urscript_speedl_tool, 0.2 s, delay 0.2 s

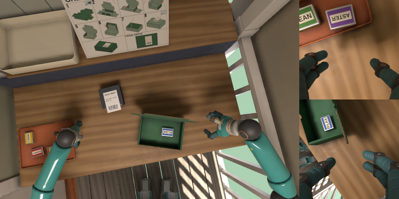R 287 873 11, -29 95 9, 37 3 93, 49, tips 0 -33 146, 12 32 147, -12 33 147. L -366 1002 -37, -15 99 4, 20 -1 98, 77, tips 0 47 146, 12 -47 147, -12 -46 147. Base. Camera 1089, 1 99 14, 100 -1 0

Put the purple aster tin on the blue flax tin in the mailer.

speedl(in_tool([0.000, 0.000, 0.000, 0.00, 0.00, 0.00]), a=5) # right
rq_move(155) # right
set_thumb([0.000, 0.000, 0.000]) # right
set_index([0.000, 0.000, 0.000]) # right
set_middle([0.000, 0.000, 0.000]) # right
speedl(in_tool([0.129, -0.004, 0.042, 0.07, -0.02, -0.46]), a=5) # left
rq_move(100) # left
set_thumb([0.000, 0.000, 0.000]) # left
set_index([0.000, 0.000, 0.000]) # left
set_middle([0.000, 0.000, 0.000]) # left
set_base([0.000, 0.000, 0.00])
